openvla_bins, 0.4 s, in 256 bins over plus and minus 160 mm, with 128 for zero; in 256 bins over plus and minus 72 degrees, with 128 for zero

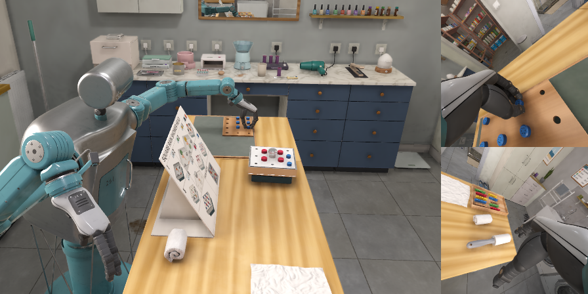R -235 208 741, -1 90 44, 71 32 -63, 96, tips 15 -12 123, 21 106 124, 4 106 125. L 135 -104 1865, -1 90 44, -98 7 -16, 12, tips 15 -32 125, 24 -59 126, 6 -60 126. Base. Camera 1588, 1 -90 -44

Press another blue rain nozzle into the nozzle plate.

128 128 128 128 128 128 255 128 128 128 128 128 128 128 128 128 128 128 128 128 128 128 0 129 122 125 127 130 127 128 129 127 128 128 128
